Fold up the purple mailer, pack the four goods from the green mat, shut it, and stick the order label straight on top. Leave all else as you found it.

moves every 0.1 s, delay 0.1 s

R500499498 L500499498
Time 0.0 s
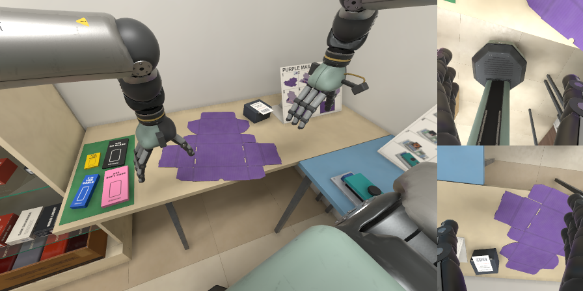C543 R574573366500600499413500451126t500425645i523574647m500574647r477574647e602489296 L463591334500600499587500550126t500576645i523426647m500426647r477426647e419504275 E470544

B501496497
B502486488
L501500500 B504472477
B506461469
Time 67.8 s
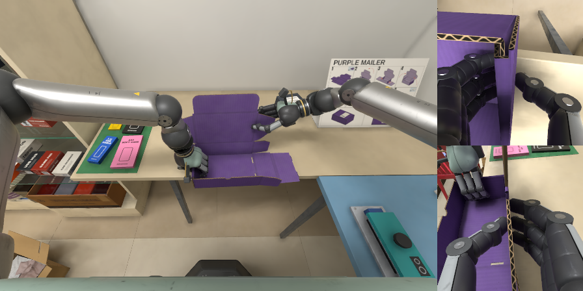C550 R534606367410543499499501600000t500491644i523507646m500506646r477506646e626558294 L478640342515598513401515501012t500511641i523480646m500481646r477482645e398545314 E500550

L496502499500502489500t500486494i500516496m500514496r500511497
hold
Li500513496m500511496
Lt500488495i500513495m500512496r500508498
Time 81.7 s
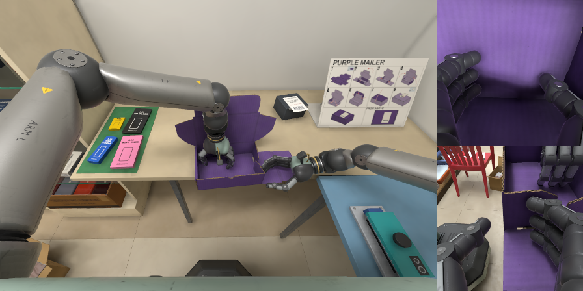C550 R541636333406534493490493599040t500471644i523526646m500529647r477530647e636567275 L498642352501600498400501493073t500545644i523458646m500454646r477456646e437539325 E500550

R480500497t500518494i500490497m500489497r500489497
R489500497t500508498i500494499m500494499r500495499
R495499499t500509498i500493499m500493499r500494499
R497499500t500509498i500493500r500495500
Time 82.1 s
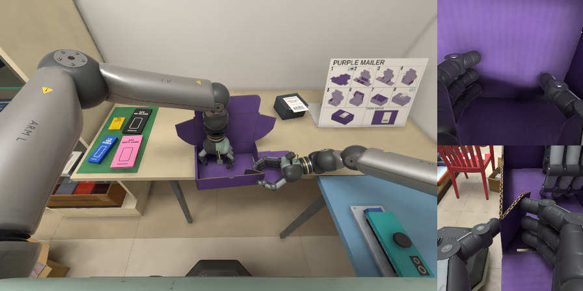C550 R536637332406534493490493599020t500482641i523519645m500520645r477521644e635568276 L498642352501600498400501493073t500545644i523458646m500454646r477456646e437539326 E500550

R497500500t500510497i500493499m500494499r500494499
R497500500t500511497i500493499m500495500r500494500
R498500500t500511496i500493498m500495499r500495499
R498500501t500512496i500492498m500495499r500495499
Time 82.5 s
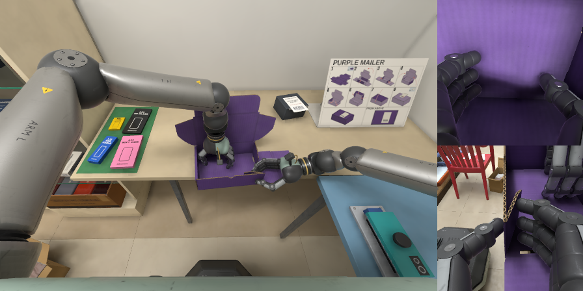C550 R535637331406534493490493599009t500487641i523514645m500514644r477514644e636568276 L498642353501600498400501493073t500545644i523458646m500454646r477456646e437539326 E500550

Rt500511496i500492498m500495499r500495499
Rt500511496i500493498m500495499r500495499
Rt500511496i500492497
R498499502t500513495i500490497m500495499r500496499
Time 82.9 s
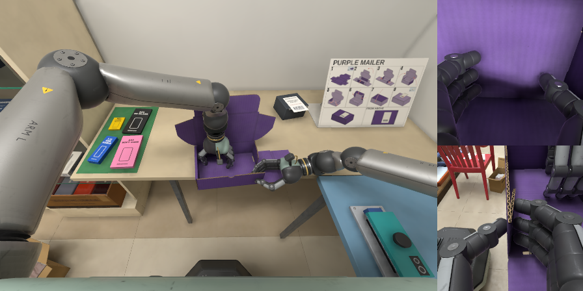C550 R535637331406534493490493599002t500490640i523512645m500510643r477509643e636568276 L498642353501600499400501492073t500545644i523458646m500454646r477456646e437539326 E500550

Rt500514495
Rt500515494i500489497m500494498r500497500
Rt500516493i500488496m500493497r500496499
Ri500487495m500492497
Rt500516492r500496498
Rm500492497
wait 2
Rt500513494i500490496m500493497r500497499
Rt500505498i500496499m500498499r500499500
R498500504t500499500i500501500m500501500r500501500
R498499505
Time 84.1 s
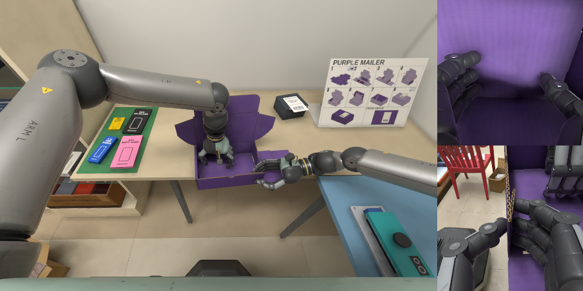C550 R536637331406534493491493599002t500489642i523512646m500509644r477507643e636568276 L498642353501600499400501492073t500545644i523458646m500454646r477456646e437539325 E500550

R498499505i500501500m500501500r500501500
R499500504t500501499i500501500m500502500r500502500
R499500504t500502499i500501500r500502500
R501500505t500499500i500506500m500506501r500506501
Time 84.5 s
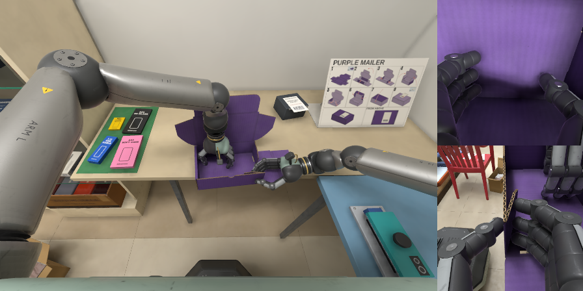C550 R536637332406534493490493599009t500484643i523514646m500511644r477508643e635568276 L498642353501600499400501492073t500545644i523458646m500454646r477456646e437539326 E500550

R503499506i500505500m500505501
R506499506t500496500i500509500m500508501r500509502
R512500506t500491500i500512500m500510501r500512502
R522500506500501499500t500487500i500515500m500513501r500515502
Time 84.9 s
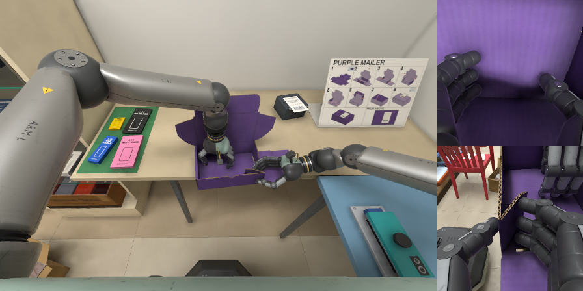C550 R538636333406534493490493599021t500478644i523521646m500517645r477515644e636568276 L498642353501600498400501492073t500545644i523458646m500454646r477456646e437539325 E500550

R532499505500500497500t500486500i500510500m500511501r500512501
R542499502501500493500t500491501i500503500r500508501e507483491
R545499499501501491500t500498501e509482489
R530499499500501493500t500502501r500502501e505488491
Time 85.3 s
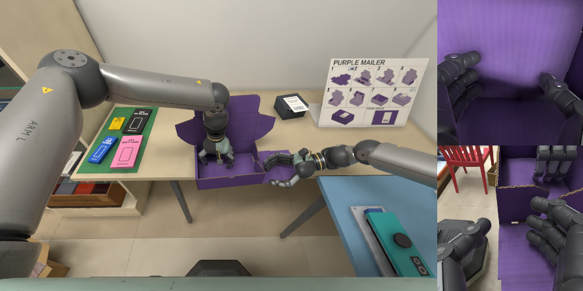C550 R553636335409541495491493599046t500465644i523532646m500529646r477528646e639562272 L498642352501600498400501493073t500545644i523458646m500454646r477456646e437539325 E500550

R511499499500500497500i500498500
Rr500501500
R498500500
hold
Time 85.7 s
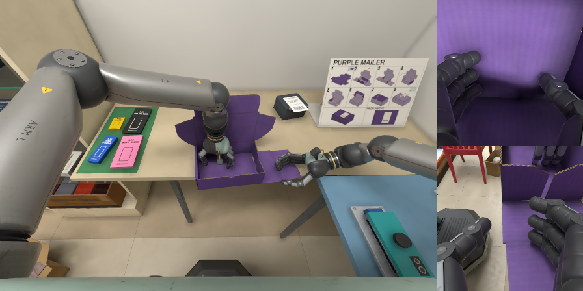C550 R559636334411544495491493599044t500468645i523530646m500529646r477530647e639560271 L498642352501600498400501493073t500545644i523458646m500454646r477456646e437539325 E500550

L494511499498503501500
L491511500498505501500
L488511501499505501500
L486511502499506501500
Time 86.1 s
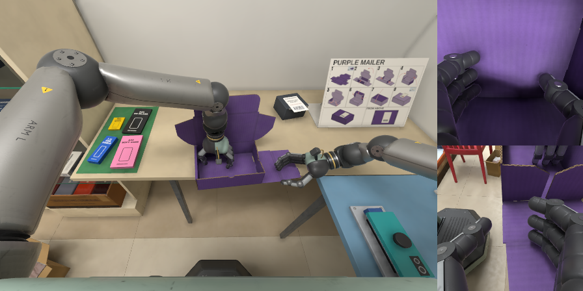C550 R559636335411544495491493599044t500468645i523530646m500529646r477530646e639560271 L497642353501600498400501496073t500544644i523457646m500453646r477455646e436538325 E500550

L485511502498506501500
L486511501498506501500
L488511500
hold
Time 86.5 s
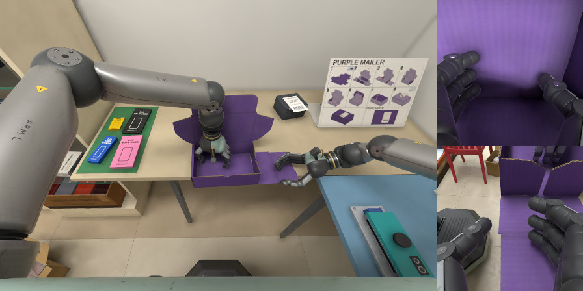C550 R558636335411544495491493599044t500468645i523530646m500529646r477530646e639560271 L494642354501600498400501503073t500543644i523457646m500452646r477455646e434538325 E500550

hold
hold
R502498498514491497500i500501500m500501500
R504496496527483494500
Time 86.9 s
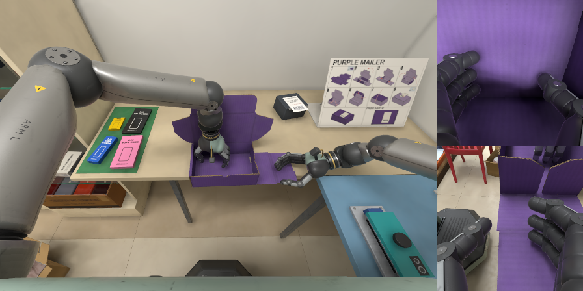C550 R559636334412546494486485598044t500468645i523530646m500529646r477530646e639560271 L494642354501600498400501503073t500543644i523457646m500452646r477455646e434538325 E500550

R505495495532480493500
R505495494533480493500
R505495494533480493500
R505495494532480493500
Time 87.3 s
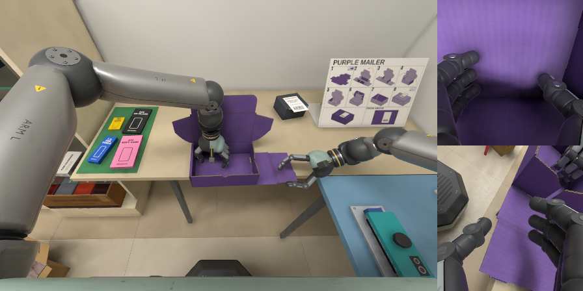C550 R562634332419558495456445571044t500468645i523531646m500530646r477530646e640555268 L494642354500600498400501503073t500543644i523457646m500452646r477455646e434538325 E500550

R505495494532480493500
R505495494532480493500
R506495494533480493500
R505496494532481494500
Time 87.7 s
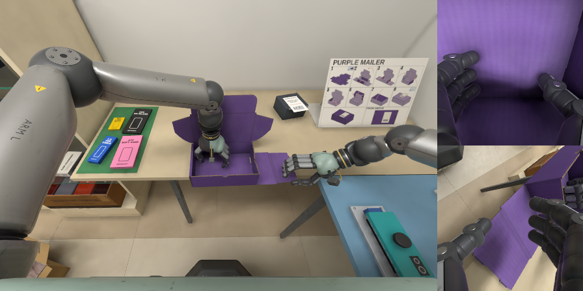C550 R565632329426567502435427520044t500468645i523531646m500530646r477530646e643553261 L494642354500600498400501503073t500543644i523457646m500452646r477455646e434538325 E500550

R504505495526484495500
R502516496520487495500
R499527500511493497500
R498529506504497499500e496503515
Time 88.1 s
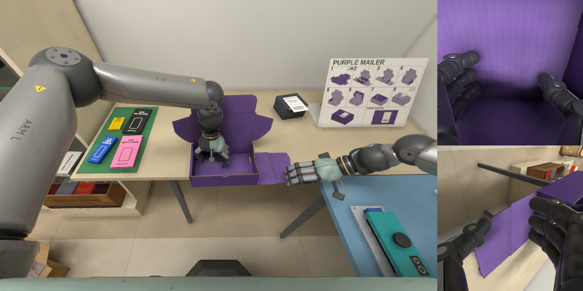C550 R566639328429570509430430486044t500468645i523531646m500530646r477530646e644554258 L494642355500600498400501503073t500543644i523457646m500452646r477455646e434538325 E500550

R497514514
R496493520
R493471513
R490455505
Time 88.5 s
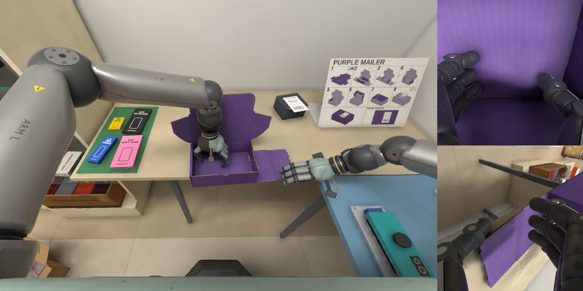C550 R565637334429570509430430485045t500468645i523531646m500530646r477530646e642553262 L493642355501600498400501503073t500543644i523457646m500453646r477455646e434537325 E500550

R485451499
R478453499t500500499
R470456499500500500500
R463461499
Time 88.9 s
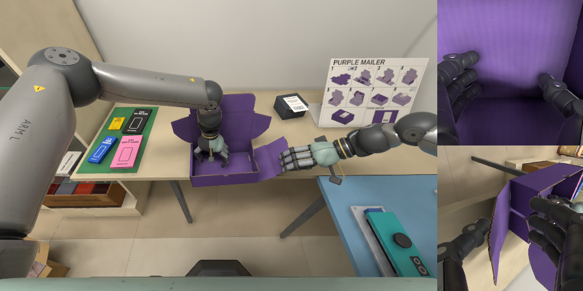C550 R556617334429570510430431485046t500467645i523531646m500530646r477530646e643550261 L493642355501600498400501503073t500543644i523457646m500453646r477455646e434538325 E500550

R458469498e495490518
R454475498
R450482498t500502500
R451489497
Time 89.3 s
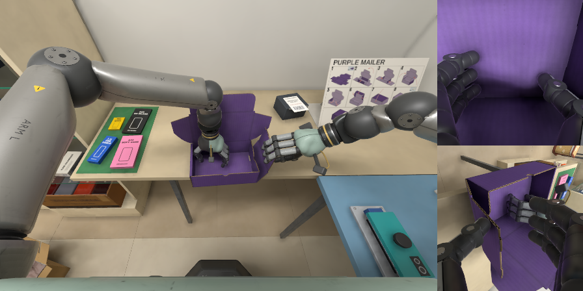C550 R535606333429570509429431485046t500467645i523531646m500530646r477530646e640546271 L493642355501600498400501503073t500543644i523457646m500453646r477455646e434538325 E500550

R469495498t500503500
R492499500t500501500i500499500m500499500r500499500
R519502502t500499500i500496500m500496500r500496500
R539505503500500501500i500494500m500494500r500494500
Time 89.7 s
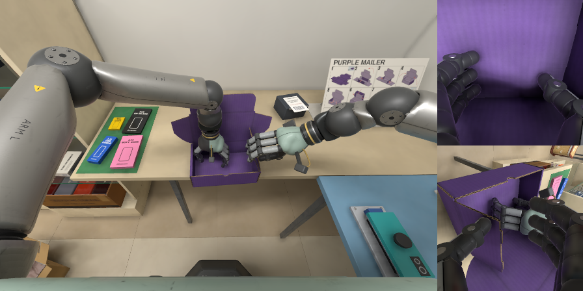C550 R533606333429570510429431485044t500468645i523530646m500529646r477529646e639546273 L494642355501600498400501503073t500543644i523457646m500453646r477455646e435537325 E500550

R547508506i500491500m500496500
R547509509499500502500i500496500m500496500r500495500
R546510512499499503500i500496500m500496500r500495500
R545510514499499504500i500497500m500496500e503500491
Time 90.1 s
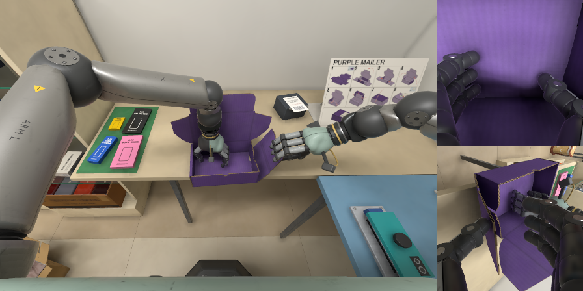C550 R554609337427567509432428485040t500466645i523523646m500524646r477523646e642548263 L493642355501600498400501503073t500543644i523457646m500453646r477455646e434538325 E500550

R545510514498499504500t500501500i500501500m500501500r500501500
R544511514498499504500t500508499i500498500m500498500r500498500
R542515513498499505500t500501500i500500501m500499500r500499500
R538519511499499505500t500503500i500498500m500497500
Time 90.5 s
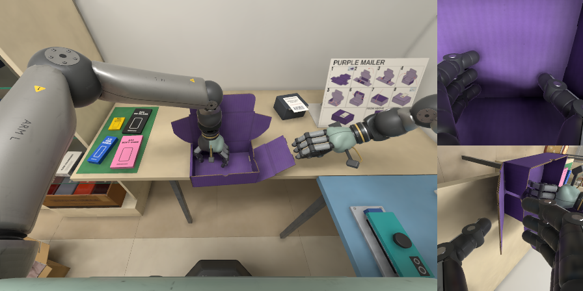C550 R576616343421561505439422486034t500470644i523521647m500521646r477520646e642549263 L493642355501600498400501503073t500543644i523457646m500453646r477455646e434538325 E500550

R531529508499499505500t500504500
R521535504499499506500
R510523501500500504500i500499500
R503508499t500504500
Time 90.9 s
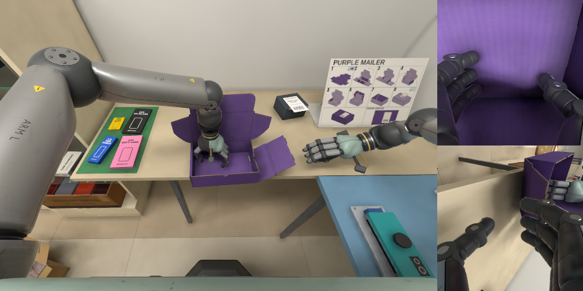C550 R584627344417555504445418487030t500473644i523520646m500520646r477520646e640552268 L493642355501600498400501503073t500543644i523457646m500453646r477456646e434538325 E500550

Rt500504500
hold
Rt500501500
Rt500509498i500494499m500495499r500494499
R494500504500499500500t500508498i500495499m500496499r500495499
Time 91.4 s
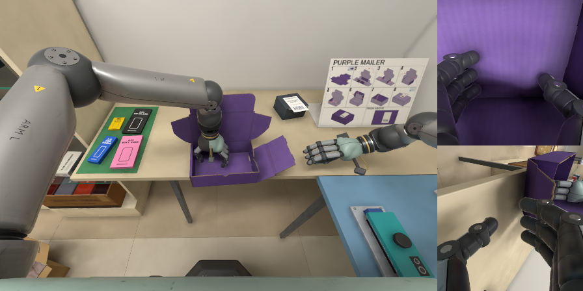C550 R584627344417555505445418487026t500476644i523520646m500520646r477520646e641552268 L493642355501600498400501503073t500543644i523457646m500453646r477456646e434538325 E500550

R486503509500497500500t500503500i500500499m500500499r500500499
R476508510500497500500t500494501i500507501m500506501r500507501
R467514505t500489502i500511501m500511501r500511501
R464508499500499501500i500509501e496504507
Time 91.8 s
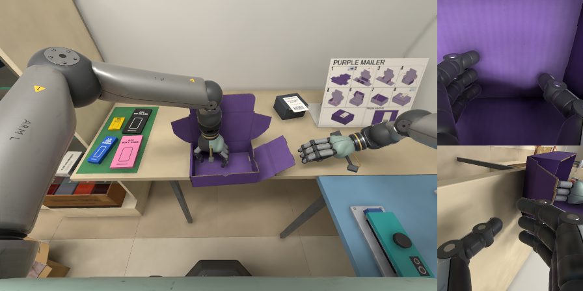C550 R577630348417555502445418485023t500479644i523520646m500520646r477520646e638554274 L493642355501600498400501503073t500543644i523457646m500453646r477456646e434538325 E500550

R466493497500500502500
R468482498500500502500t500498500i500502500m500501500r500501500
R467481497t500496500i500504500m500503500r500504500
R465482498
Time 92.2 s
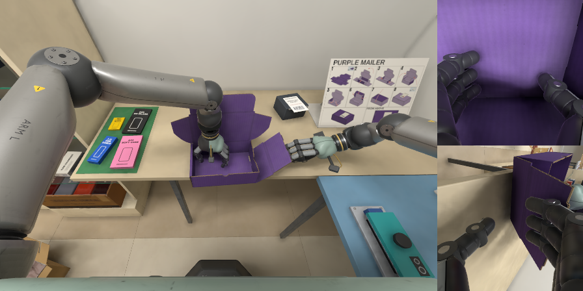C550 R562627347415553501447416485037t500472645i523527647m500527646r477527647e638554274 L493642355501600498400501503073t500543644i523457646m500453646r477456646e434538325 E500550

R465485498r500504500
R463488497500501498500t500497500i500502500m500502500r500504500
R462492497501501495500t500497500i500502500m500503500r500505500
R463497497501501491500t500497500i500503500m500503500r500506500
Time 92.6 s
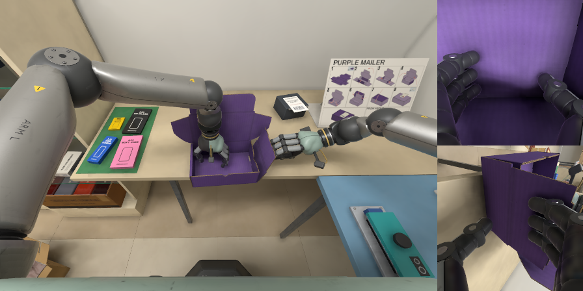C550 R547621346417555502445418485044t500469645i523530647m500530646r477530646e637554277 L493642355501600498400501503073t500543644i523457646m500453646r477456646e434538325 E500550

R465503496501502486500t500497500i500503500m500503500e490492522
R470508497501503481500i500503500r500501500
R478511497501503477500i500505501r500499500
R485515497502503476500t500501500i500502501m500499500r500497500
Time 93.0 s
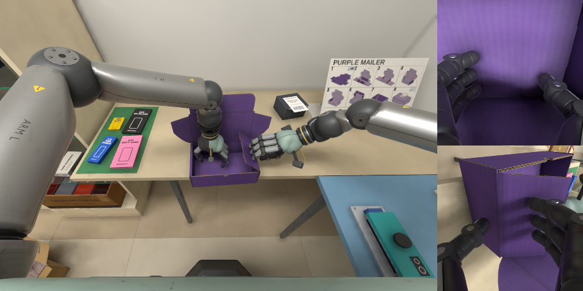C550 R533624345435576505425436486049t500466645i523531646m500533646r477534646e631550287 L493642355501600498400501503073t500543644i523457646m500453646r477456646e434538325 E500550

R490520498502504476500t500504500i500499501r500499500
R494524498502504478500t500510498i500494499m500495499r500496499
R497526497502503480500t500509498i500494499
R498524497501502482500t500505499m500497500r500498500e471493528
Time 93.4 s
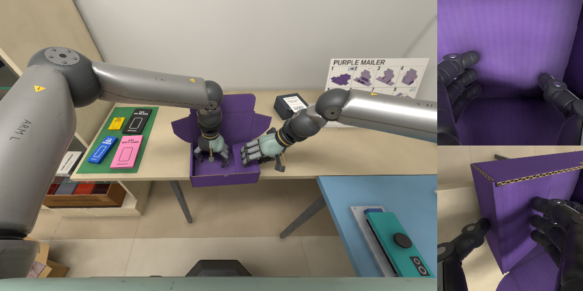C550 R532632344459591510409460488043t500469644i523531646m500530646r477532646e620547300 L493642355501600498400501503073t500543644i523457646m500453646r477456646e434538325 E500550

R498519498501502485500t500503500i500496500r500499500
R499513499501502487500i500495500m500499500
R501509499500502487500t500504500m500498500r500498500
R501506500500502487500t500505499i500495500m500497500r500497500
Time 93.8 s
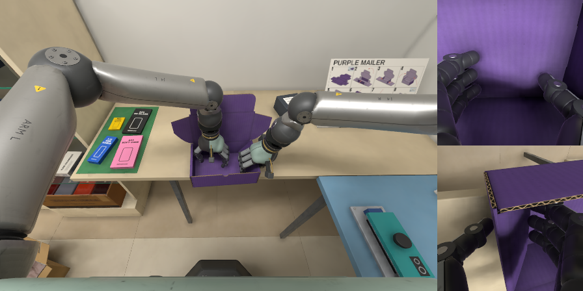C550 R532639344480597512402481490039t500472644i523528646m500528646r477530646e609544309 L494642355501600498400501503073t500543644i523457646m500453646r477456646e435538325 E500550

R500504500500502487500t500506499i500495500m500497500r500497500
R500502501500501487500t500507499i500494500m500496500r500496500
R501502501500501489500t500507499i500494500m500496500r500496500
R501502500500501491500t500507498i500494499m500495499r500495499
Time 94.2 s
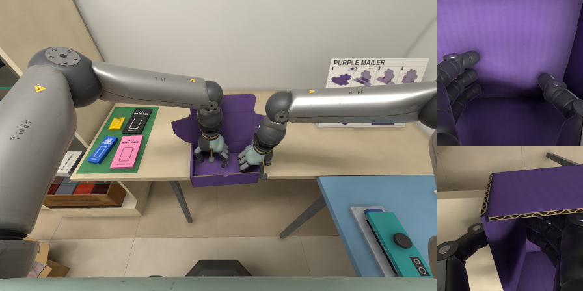C550 R533640344498599512400499492030t500477643i523524646m500525646r477527646e598542316 L494642355501600498400501503073t500543644i523457646m500453646r477456646e435538325 E500550

R501502500500501493500t500507498i500493499m500495499r500495499e480492508
R502502500500501495500t500508498i500491498m500494499r500495499
R503502500500500498500t500508498m500494499
R504503500500499503500t500509498i500490499m500493499r500496500
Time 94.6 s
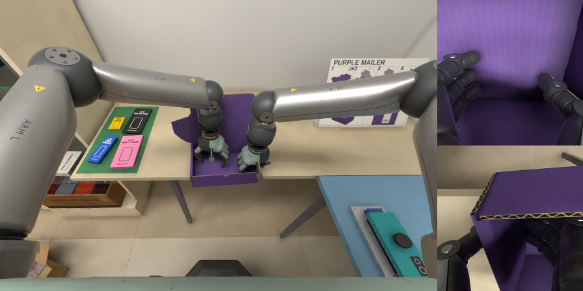C550 R534640344506599512400507494026t500480643i523523646m500523646r477523645e593539318 L494642355501600498400501503073t500543644i523457646m500453646r477455646e435537325 E500550

R504502500500498509500t500510497i500490498m500493499r500496500
R504502500499498513500t500510497i500489498r500495500
R504502500499498515500t500510497i500488497m500492498r500495499
R503502500499498515500t500510497m500490498r500494498
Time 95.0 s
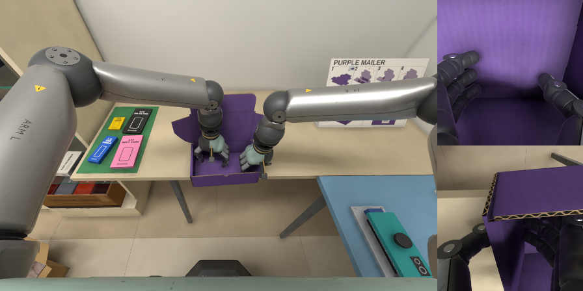C550 R534640344492599511401493492022t500483643i523523647m500523646r477522646e606542312 L494642355501600498400501503073t500543644i523457646m500453646r477455646e435537325 E500550

R503501500499498516500t500511496i500485495m500488496r500491497
R502500500499498513500t500511496i500484495m500488496r500490497e525508481
R500500500
Rt500511496i500487496m500490497r500492498
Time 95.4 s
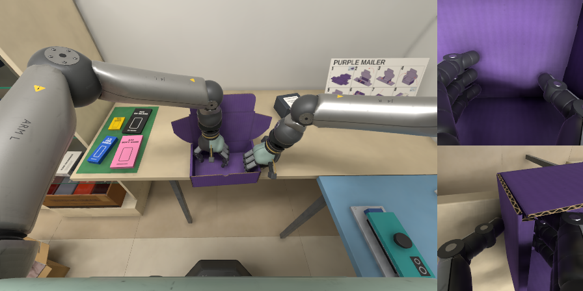C550 R535641344473596510404474490013t500486641i523517646m500517645r477517645e615545305 L493642355501600498400501503073t500544644i523457646m500453646r477456646e434537325 E500550

Rt500512496i500488496m500491498r500493498
Rt500513495
Rt500514495i500489496m500492498r500494498
Rt500515494i500489496m500492497r500493498
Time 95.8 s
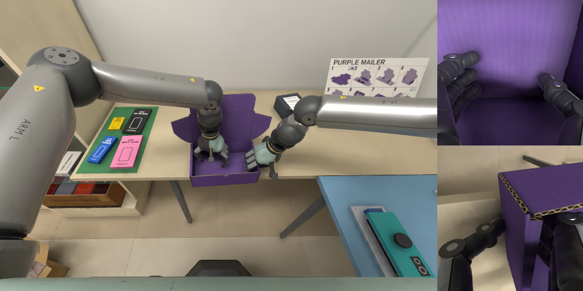C550 R535641344473596510404474490008t500488641i523514645m500514645r477514644e616546304 L493642355501600498400501503073t500544644i523457646m500453646r477456646e434537325 E500550

Rt500515494i500489496m500492497r500493498
Rt500516493i500489496m500492497r500493498
Rt500517493m500492498
hold
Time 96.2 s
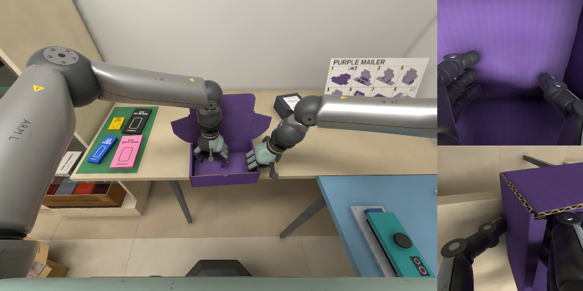C550 R535641344473596510404474490004t500489642i523511645m500511644r477511644e616546304 L493642355501600498400501503073t500544644i523457646m500453646r477456646e434537325 E500550

Rt500513495i500492497m500494498r500495498
R495499500500500498500t500504498i500497499m500498499r500498499
R494499500501500494500t500499500i500500499m500500499r500500499
R493499500502501492500i500501500m500501500r500501500
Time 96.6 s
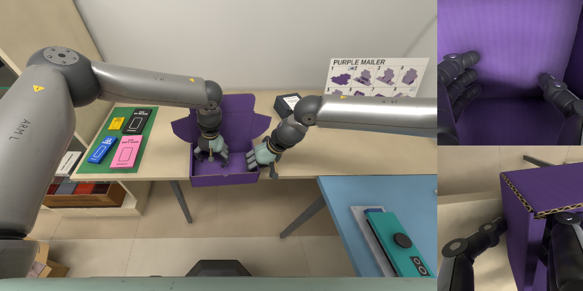C550 R535641344475596510403476490005t500488642i523511645m500511645r477512644e613545306 L493642355501600498400501503073t500544644i523457646m500453646r477456646e434537325 E500550

R494499500502501492500t500500499m500502500
R494499500501501489500t500501499i500502500m500502500r500502500
R494500500501502486500t500500499i500504500m500504500r500504500
R494501500501502483500t500500499r500503500
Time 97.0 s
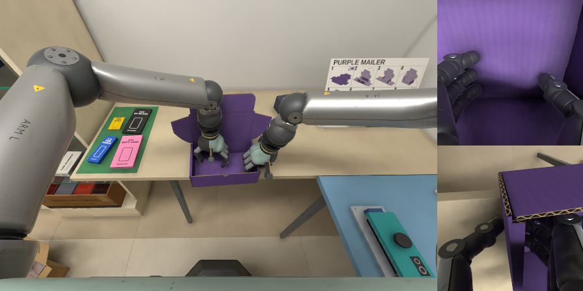C550 R534640344490599512401491492011t500484643i523512645m500513645r477513644e603541313 L493642355501600498400501503073t500544644i523457646m500453646r477456646e434537325 E500550

R494501501500502483500e451485522
R496500501500502489500t500501498e467487513
Rt500503498e486496505
hold
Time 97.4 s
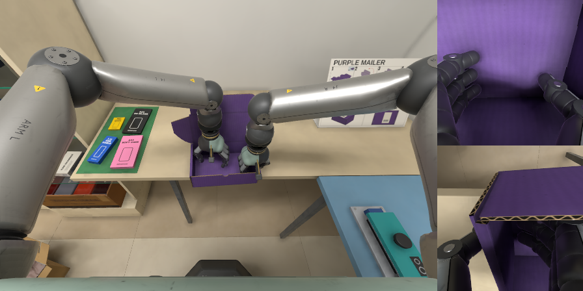C550 R534641344510599513401511494016t500482643i523515645m500516645r477515644e590538319 L494642355501600498400501503073t500544644i523457646m500453646r477456646e435538325 E500550

Rt500495502i500502502m500502502r500504503
Ri500499502m500499502r500500503
Rr500499502
Ri500497500m500496500r500496500
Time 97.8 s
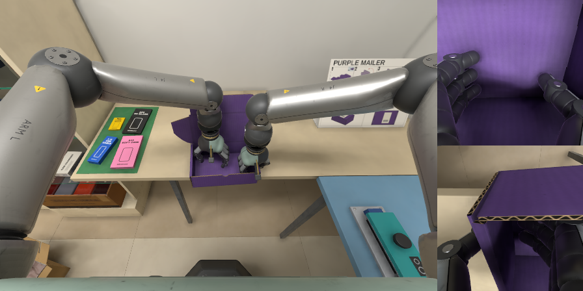C550 R534641344510599513401511494020t500479644i523515646m500516647r477517647e590538319 L494642355501600498400501503073t500544644i523457646m500453646r477456646e435538325 E500550

Rt500498501i500496501m500495500r500494500
Ri500496500m500495500
Ri500496500m500495500r500495500
Ri500495500m500495500r500494500
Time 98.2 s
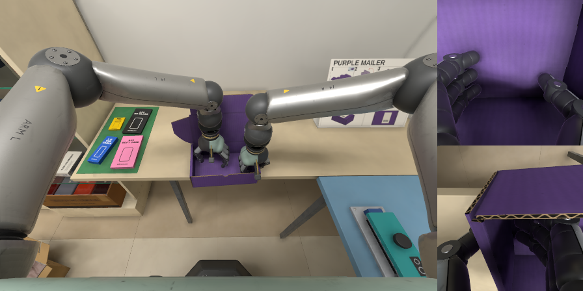C550 R533641344510599513401511494017t500477645i523511647m500511647r477512647e590538319 L494642355501600498400501503073t500544644i523457646m500453646r477456646e435538325 E500550

Ri500495500m500495500r500494500
Ri500495500m500495500r500494500
Rt500505499i500498499m500497499r500497499
Rt500515495i500494497m500493496r500493496
